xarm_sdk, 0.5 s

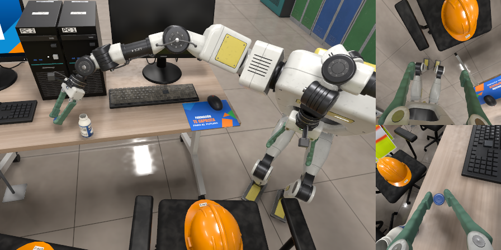R 736 -902 56, 60 -22 -77, -34 -94 0, 32. L 449 -55 148, -8 0 -100, 0 -100 0, 124. Camera 1158 -101 803, -65 -32 -69, -52 85 9
right.set_servo_cartesian([736.0, -901.7, 55.8, -179.9, -40.1, -20.1])
right.set_gripper_position(216)
left.set_servo_cartesian([449.5, -54.7, 148.3, 179.8, 4.3, 0.1])
left.set_gripper_position(850)

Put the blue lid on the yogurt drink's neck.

right.set_servo_cartesian([736.7, -836.8, 139.1, -180.4, -32.9, -19.8])
right.set_gripper_position(134)
left.set_servo_cartesian([449.5, -54.4, 148.3, 179.7, 4.3, 0.1])
